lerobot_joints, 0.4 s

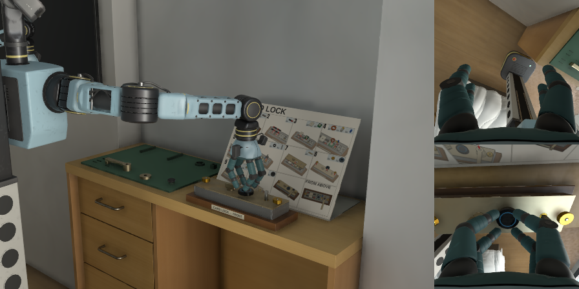R joints 75 104 -84 81 -85 82 -107, 301 -656 85, 1 0 -100, -11 -99 0, 20, tips 18 -19 131, 19 18 131, -19 15 131, -19 -18 131. L joints 132 86 -99 134 -64 111 -15, 299 300 257, 0 0 -100, 39 -92 0, 112, tips 19 66 131, 19 -66 131, -19 -66 131, -19 66 131. Torso joints 653. Base. Camera -931 -1423 613, 79 55 -27, 58 -82 0
{"right_j1.pos": 75.2, "right_j2.pos": 104.0, "right_j3.pos": -83.6, "right_j4.pos": 80.7, "right_j5.pos": -85.3, "right_j6.pos": 82.3, "right_j7.pos": -106.9, "right_grip.pos": 18, "right_thumb_x.pos": 18.2, "right_thumb_y.pos": -18.8, "right_thumb_z.pos": 130.8, "right_index_x.pos": 18.6, "right_index_y.pos": 17.8, "right_index_z.pos": 131.2, "right_middle_x.pos": -18.6, "right_middle_y.pos": 15.5, "right_middle_z.pos": 131.5, "right_ring_x.pos": -18.6, "right_ring_y.pos": -17.6, "right_ring_z.pos": 131.0, "left_j1.pos": 132.0, "left_j2.pos": 86.2, "left_j3.pos": -99.2, "left_j4.pos": 134.2, "left_j5.pos": -64.3, "left_j6.pos": 110.8, "left_j7.pos": -14.6, "left_grip.pos": 100, "left_thumb_x.pos": 18.6, "left_thumb_y.pos": 66.1, "left_thumb_z.pos": 131.0, "left_index_x.pos": 18.6, "left_index_y.pos": -66.1, "left_index_z.pos": 131.0, "left_middle_x.pos": -18.6, "left_middle_y.pos": -66.1, "left_middle_z.pos": 131.0, "left_ring_x.pos": -18.6, "left_ring_y.pos": 66.1, "left_ring_z.pos": 131.0, "t1.pos": 653.5, "forward.pos": 0.0, "left.pos": 0.0, "turn_left.pos": 0.0}

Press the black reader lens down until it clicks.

{"right_j1.pos": 75.2, "right_j2.pos": 104.0, "right_j3.pos": -83.6, "right_j4.pos": 80.7, "right_j5.pos": -85.3, "right_j6.pos": 82.3, "right_j7.pos": -106.9, "right_grip.pos": 7, "right_thumb_x.pos": 18.2, "right_thumb_y.pos": -12.5, "right_thumb_z.pos": 130.8, "right_index_x.pos": 18.6, "right_index_y.pos": 10.0, "right_index_z.pos": 131.2, "right_middle_x.pos": -18.6, "right_middle_y.pos": 6.2, "right_middle_z.pos": 131.5, "right_ring_x.pos": -18.6, "right_ring_y.pos": -9.9, "right_ring_z.pos": 131.0, "left_j1.pos": 132.0, "left_j2.pos": 86.2, "left_j3.pos": -99.2, "left_j4.pos": 134.2, "left_j5.pos": -64.3, "left_j6.pos": 110.8, "left_j7.pos": -14.6, "left_grip.pos": 100, "left_thumb_x.pos": 18.6, "left_thumb_y.pos": 66.1, "left_thumb_z.pos": 131.0, "left_index_x.pos": 18.6, "left_index_y.pos": -66.1, "left_index_z.pos": 131.0, "left_middle_x.pos": -18.6, "left_middle_y.pos": -66.1, "left_middle_z.pos": 131.0, "left_ring_x.pos": -18.6, "left_ring_y.pos": 66.1, "left_ring_z.pos": 131.0, "t1.pos": 653.5, "forward.pos": -0.1, "left.pos": -0.2, "turn_left.pos": 0.0}
